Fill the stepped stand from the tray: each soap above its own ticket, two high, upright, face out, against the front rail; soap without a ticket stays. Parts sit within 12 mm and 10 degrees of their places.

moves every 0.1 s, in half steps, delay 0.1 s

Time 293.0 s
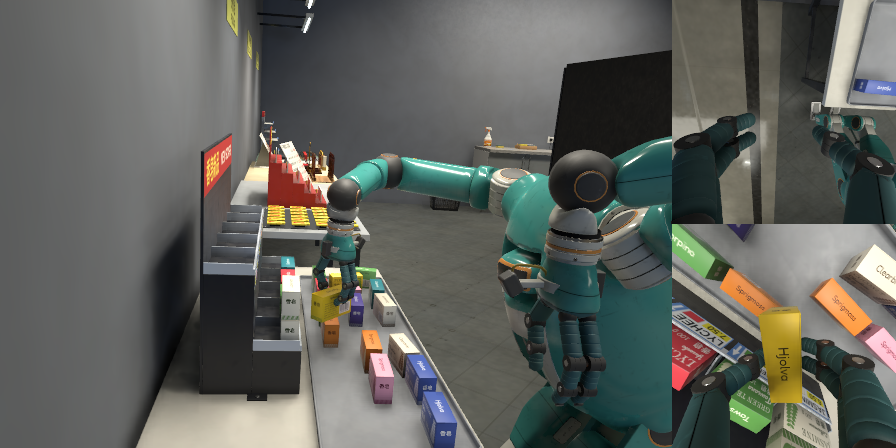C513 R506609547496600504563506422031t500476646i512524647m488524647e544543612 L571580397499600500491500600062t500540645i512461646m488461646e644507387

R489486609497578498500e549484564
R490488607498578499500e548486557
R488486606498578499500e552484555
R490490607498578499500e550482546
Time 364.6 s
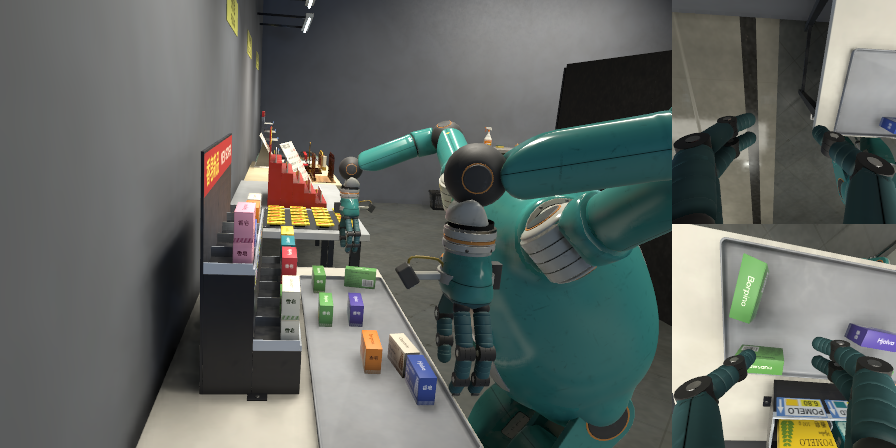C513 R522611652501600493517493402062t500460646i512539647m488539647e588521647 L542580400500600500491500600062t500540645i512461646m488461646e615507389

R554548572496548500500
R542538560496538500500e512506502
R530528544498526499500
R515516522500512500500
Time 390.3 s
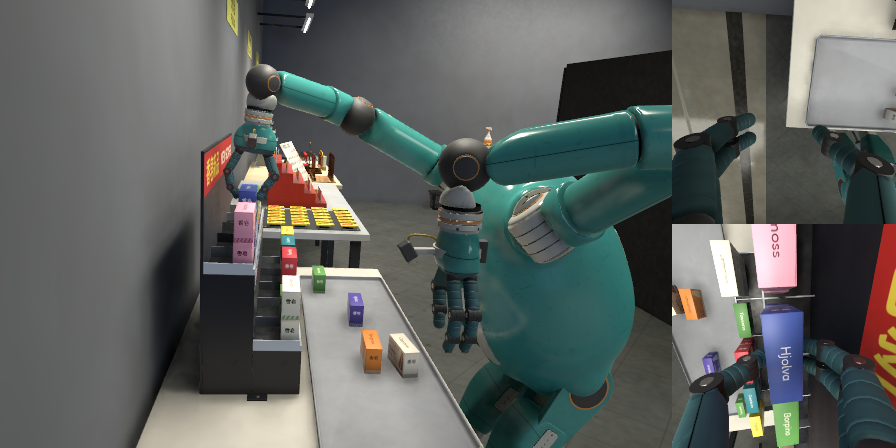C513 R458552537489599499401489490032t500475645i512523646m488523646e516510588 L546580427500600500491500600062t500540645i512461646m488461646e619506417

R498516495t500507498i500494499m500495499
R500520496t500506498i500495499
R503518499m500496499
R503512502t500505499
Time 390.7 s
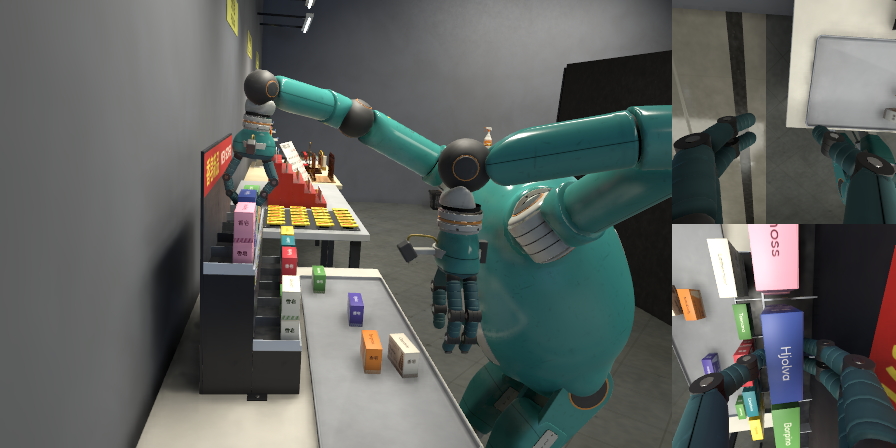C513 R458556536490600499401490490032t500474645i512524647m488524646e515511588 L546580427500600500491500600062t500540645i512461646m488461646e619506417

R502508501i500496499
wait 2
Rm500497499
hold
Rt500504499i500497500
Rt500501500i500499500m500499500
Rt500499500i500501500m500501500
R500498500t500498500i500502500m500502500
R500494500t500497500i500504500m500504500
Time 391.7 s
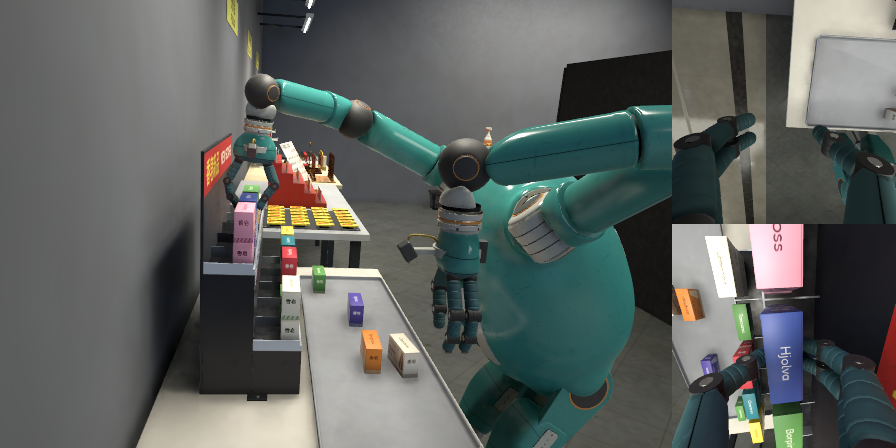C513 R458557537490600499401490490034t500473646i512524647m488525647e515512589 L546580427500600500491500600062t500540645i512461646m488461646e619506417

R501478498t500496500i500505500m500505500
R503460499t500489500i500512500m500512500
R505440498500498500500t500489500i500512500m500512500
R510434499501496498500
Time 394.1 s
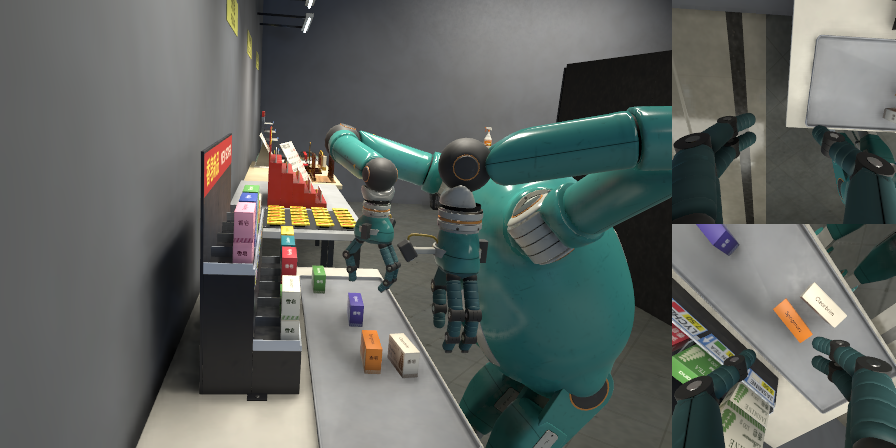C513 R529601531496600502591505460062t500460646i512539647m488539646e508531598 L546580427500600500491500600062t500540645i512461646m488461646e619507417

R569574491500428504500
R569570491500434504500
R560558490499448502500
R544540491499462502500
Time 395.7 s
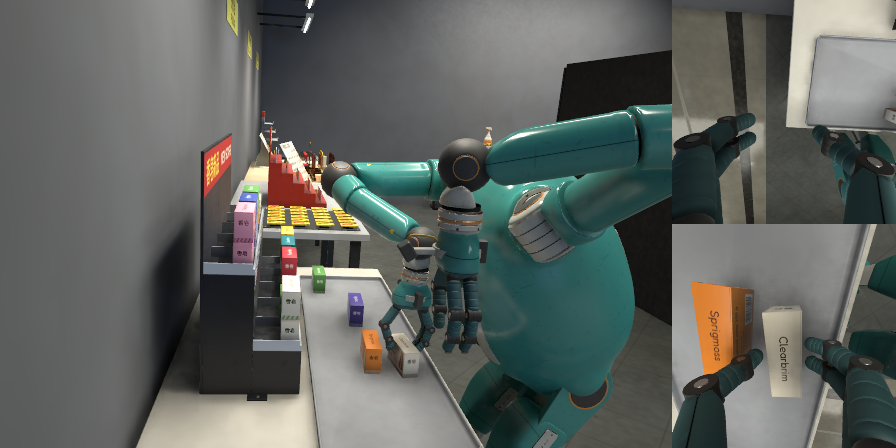C513 R548633528492600498597509523043t500469646i512529647m488530647e508550584 L546580427500600500491500600062t500540645i512461646m488461646e619506417

Rt500506500i500494500m500495500
Rt500506500i500494500m500495500
Rt500506500i500494500m500495500
Rt500501499i500499499m500495500
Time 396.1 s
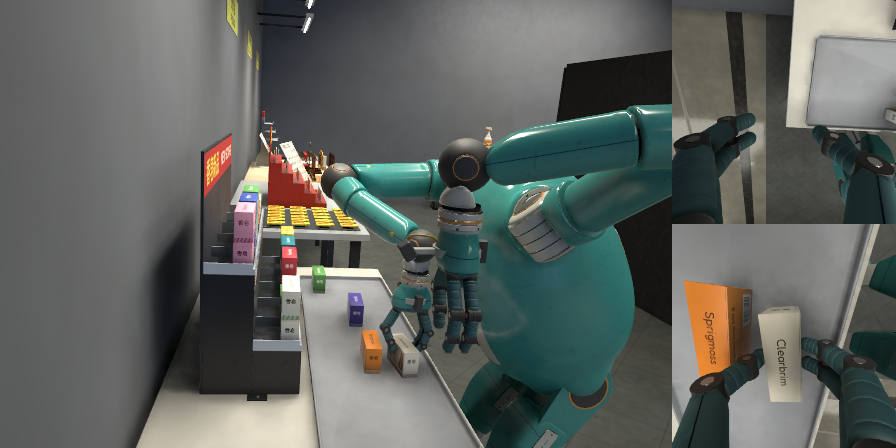C513 R548634528492600498597509523033t500475646i512524648m488525647e508551584 L546580427500600500491500600062t500540645i512461646m488461646e619506417

Rt500504499i500496499m500498500
Rt500507498i500494498m500497499
R500496500t500511497i500492498m500495498
R500476500t500511497m500494498
R496450503500504500500i500491498m500493498
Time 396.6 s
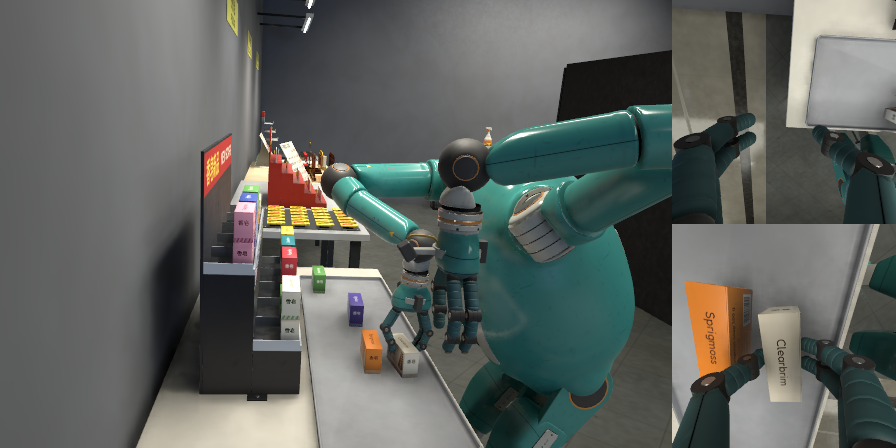C513 R548633528492600498597509523032t500475646i512524647m488525647e508550584 L546580427500600500491500600062t500540645i512461646m488461646e619506417

R489422512500520500500
R478404522501536498500
R464404539501548498500e500428564
R449414554501556498500
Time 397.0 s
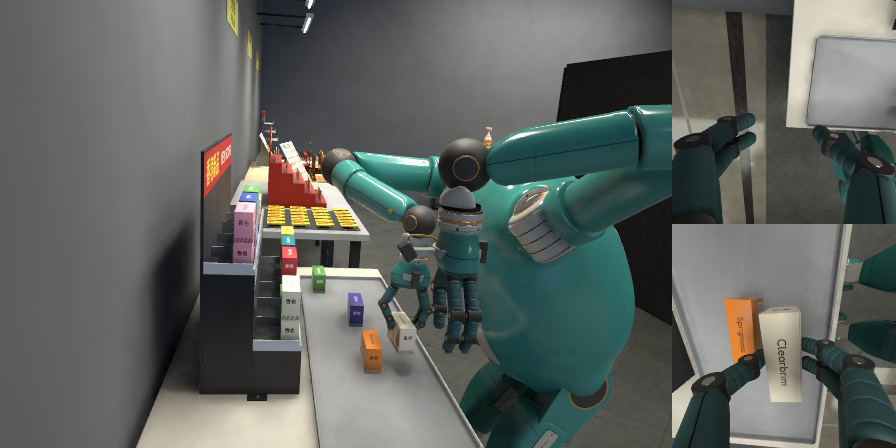C513 R544615532492600499600508505031t500476646i512524647m488525647e508536594 L546580427500600500491500600062t500540645i512461646m488461646e619506417

R441428563501560498500
R434440568501562498500
R432450572501564498500
R428454574501568498500
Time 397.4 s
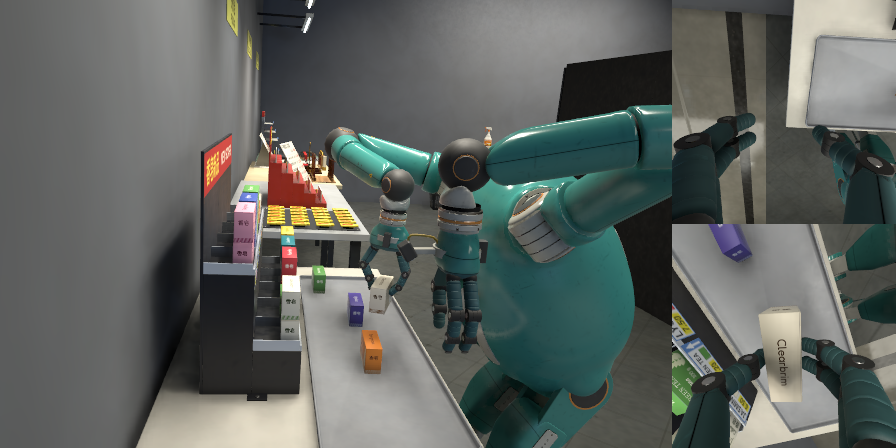C513 R531600546494600502591507460031t500476646i512524647m488525647e511527617 L546580427500600500491500600062t500540645i512461646m488461646e619506417

R428456574498568499500e539474598
R429454573498570499500e545474587
R432452572500570500500e544478577
R433450570500570500500e542484565
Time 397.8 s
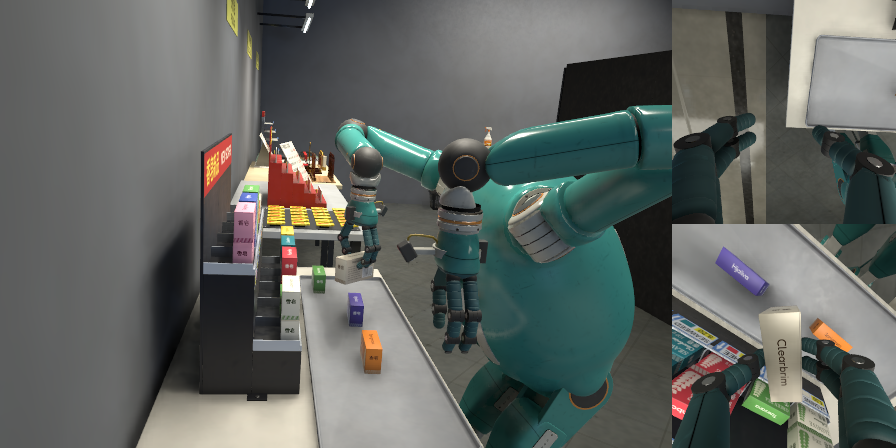C513 R516590563497600503558505419031t500476646i512524647m488525647e520522636 L546580427500600500491500600062t500540645i512461646m488461646e619506417

R434446568498572499500e541482553
R434442568498572499500e541480546
R437440568498572499500
R438438566500572500500
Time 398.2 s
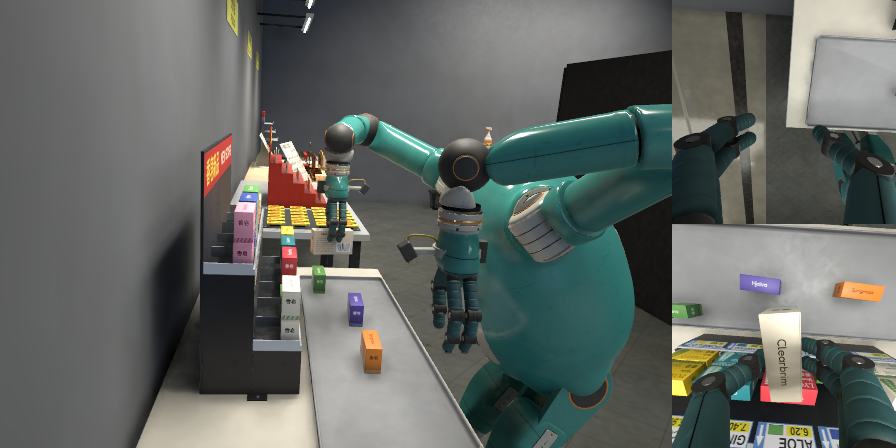C513 R502578578500600503508503400031t500476646i512524647m488525647e529519647 L546580427500600500491500600062t500540645i512461646m488461646e619506417

R439434564499570502500
R440434562499570502500
R437432563499570502500
R437434563499568502500e510480499
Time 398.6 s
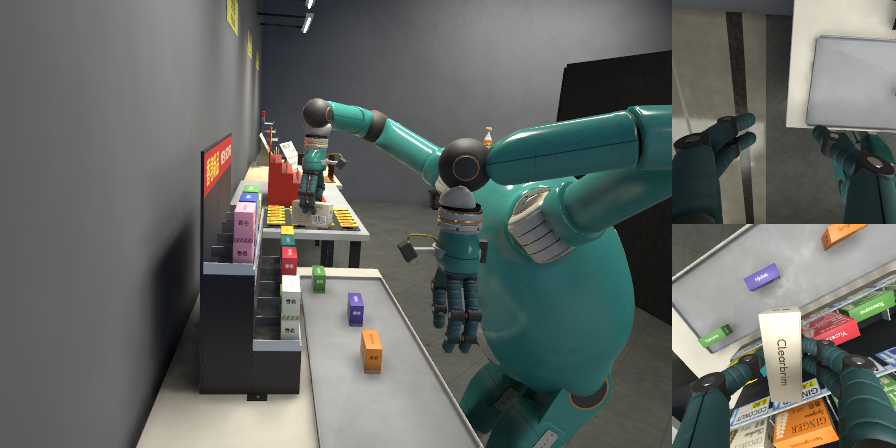C513 R489564592500600501455501410031t500476646i512524647m488525647e533516650 L546580427500600500491500600062t500540645i512461646m488461646e619506417

R433440566499568502500
R428448567499566502500
R421460570501562503500
R417470570501560503500
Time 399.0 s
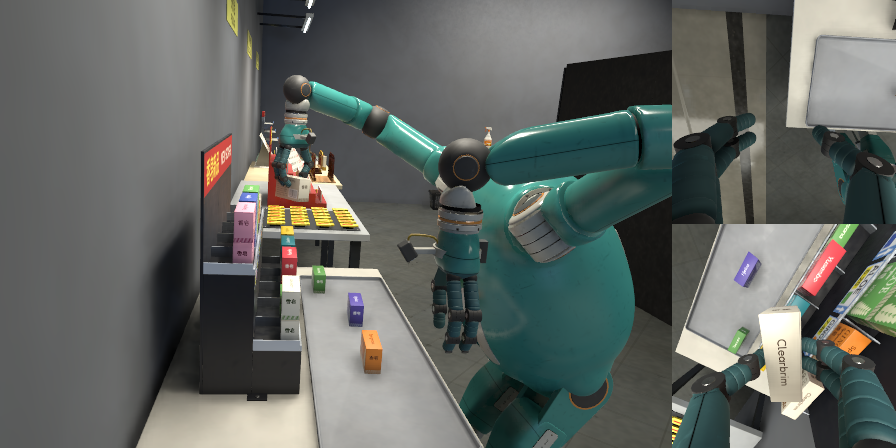C513 R474552607500600499417500444031t500476646i512524647m488525647e532514647 L546580427500600500491500600062t500540645i512461646m488461646e619506417

R414486566501556503500
R415502565501552503500
R429512552501540503500
R447516537501528503500
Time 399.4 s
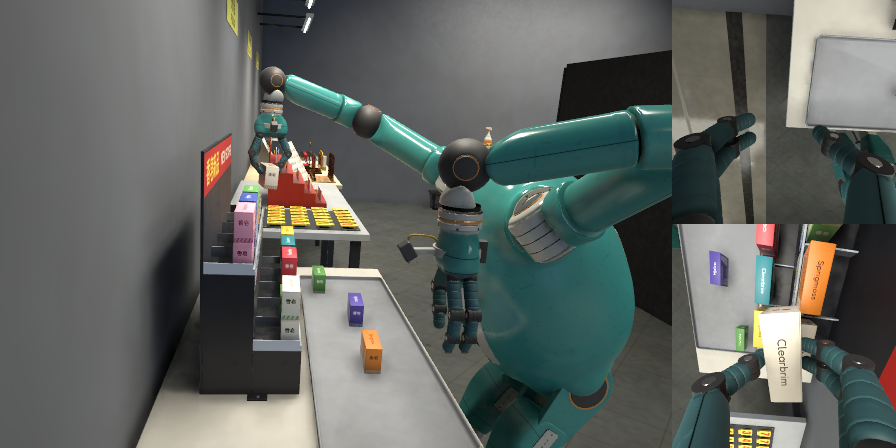C513 R456549622499600499402499482031t500476646i512524647m488525647e524515638 L546580427500600500491500600062t500540645i512461646m488461646e619506417

R471510518503514504500
R490504506
hold
hold
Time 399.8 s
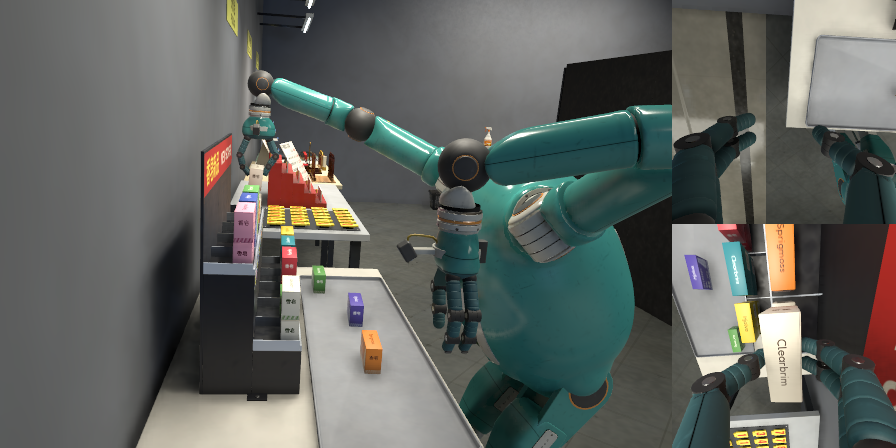C513 R451551625498600500400498491031t500476646i512524647m488525647e522516635 L546580427500600500491500600062t500540645i512461646m488461646e619506417

hold
hold
R499508497497502501500t500508497i500492497m500494498
R498518495t500508498i500493498e505500507
R500522496t500507498m500495499
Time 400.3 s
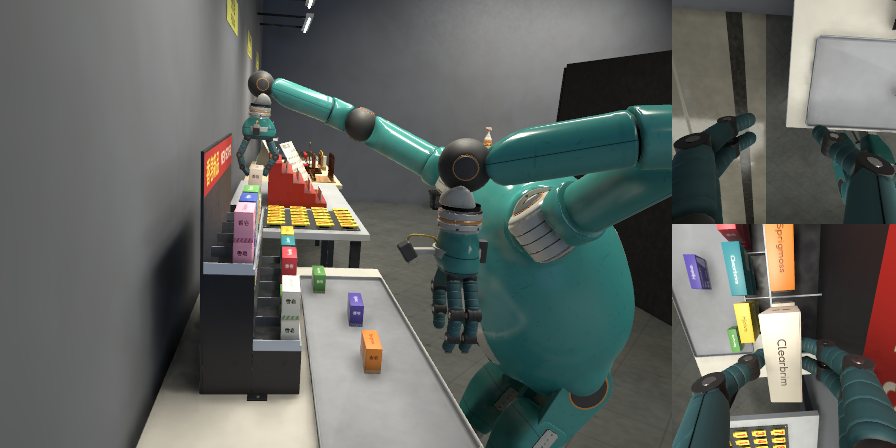C513 R451553625498600499400498492031t500476646i512524647m488524646e523516636 L546580427500600500491500600062t500540645i512461646m488461646e619506417

R503520499
R502516501t500507498i500494498m500496499
R502510501i500494499
Rt500506499
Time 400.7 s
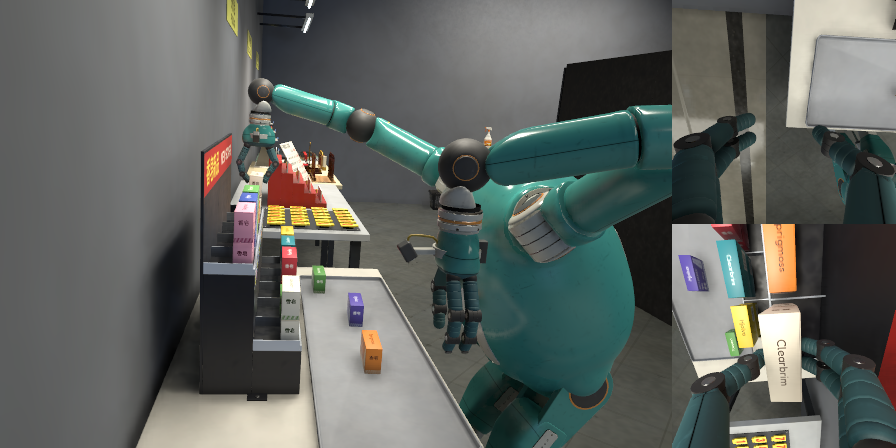C513 R451557625497600499400497492032t500475646i512524647m488525647e523517638 L546580427500600500491500600062t500540645i512461646m488461646e619506417

hold
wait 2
Rt500503499i500497499m500498499
Rt500500499i500500499m500500501
R500498500t500498500i500502500m500502500
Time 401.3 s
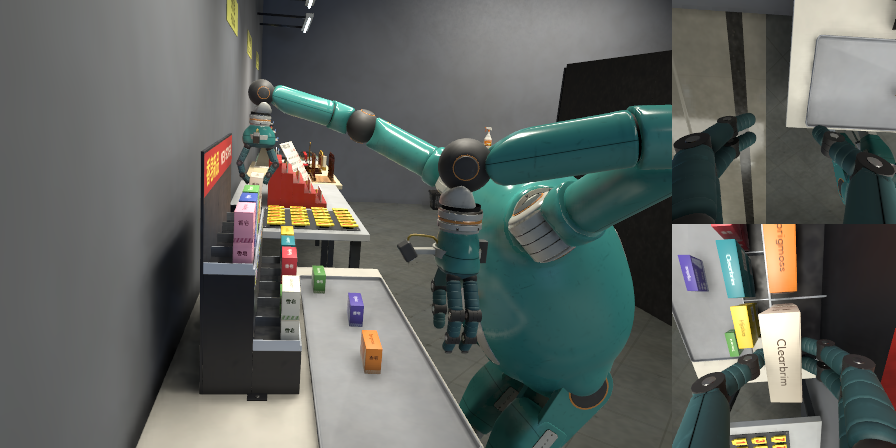C513 R451557625497600499400497492033t500475646i512525647m488525647e524517638 L546580427500600500491500600062t500540645i512461646m488461646e619506417

R500494500t500497500i500503500m500503500
R500478500t500496500i500504500m500504499
R501460498t500492500i500508500m500508500
R504440500t500487500i500512500m500513500
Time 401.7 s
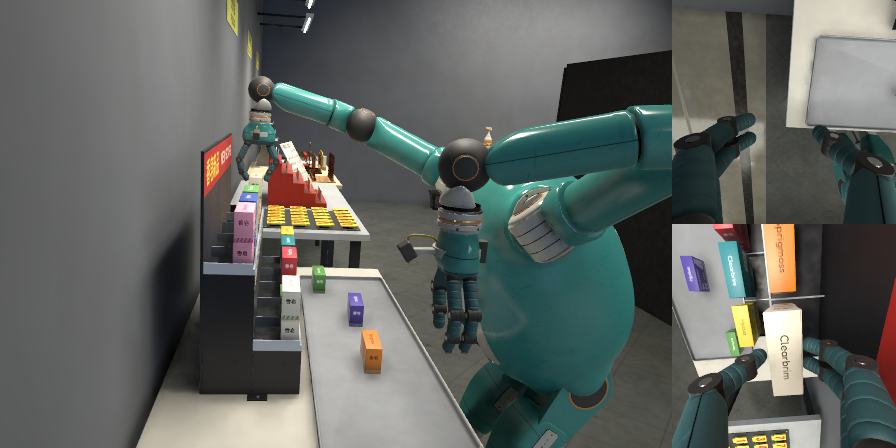C513 R451552625497600499400497492042t500470646i512529647m488530646e523516636 L546580427500600500491500600062t500540645i512461646m488461646e619506417

R510432506m500510500
R527448513m500506500
R545476523
R563510535501500498500i500501499
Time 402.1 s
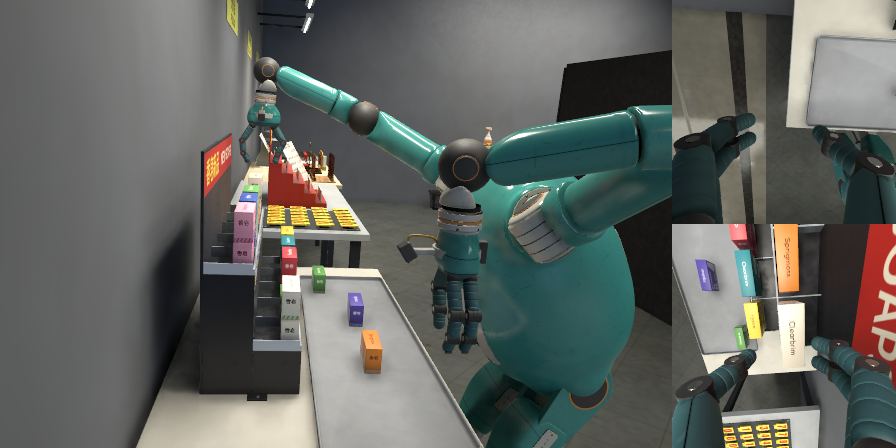C513 R457542627497600499400497492062t500460646i512539647m488539647e527512638 L546580427500600500491500600062t500540645i512461646m488461646e619506417

R574538540500500496500e565510589
R570558542498500495500
R560570541498500495500
R546580540501500494500
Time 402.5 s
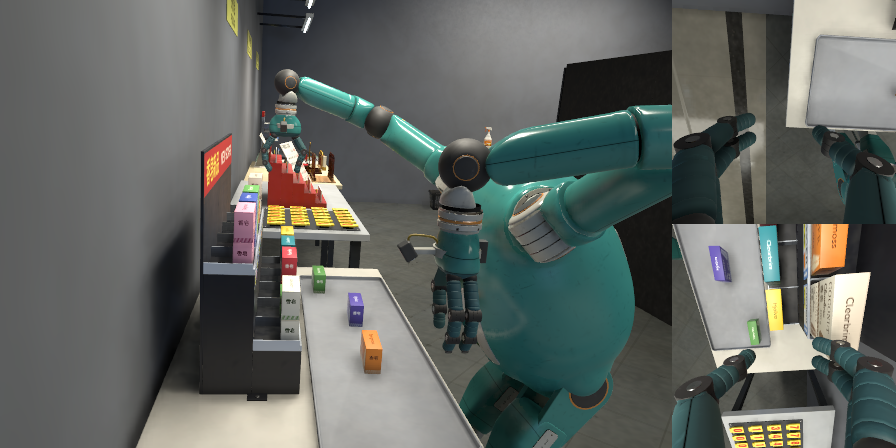C513 R472553636500600499400500492062t500460646i512539646m488539647e540516656 L546580427500600500491500600062t500540645i512461646m488461646e619506417

R536586538501500494500
R525592537500498496500
R519594536500498496500
R518594533500500496500
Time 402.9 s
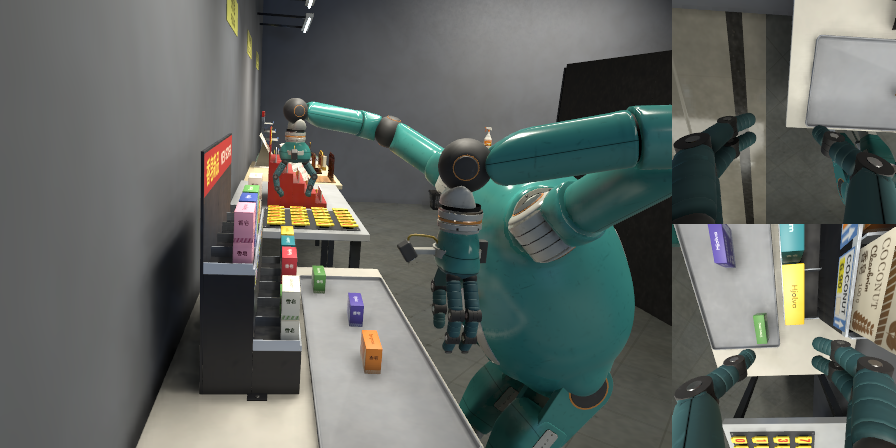C513 R478573644504600500400504491062t500460646i512539646m488539647e547523664 L546580427500600500491500600062t500540645i512461646m488461646e619506417

R519596531500500496500
R524596527500500496500
R527594525500500496500e517516514
R534592521500500496500e518510513
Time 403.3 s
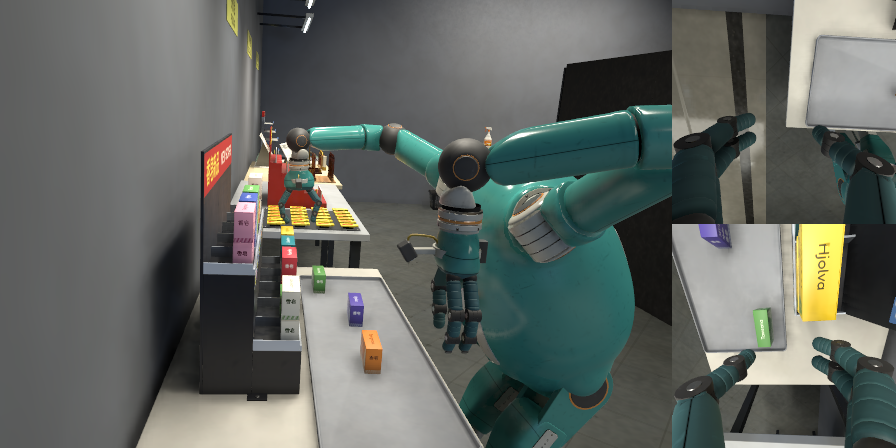C513 R483594650508600501401508491062t500460646i512539646m488539647e551527668 L546580427500600500491500600062t500540645i512461646m488461646e619506417

R539592517499498497500
R543590513499498497500
R544584511499500497500
R537570507
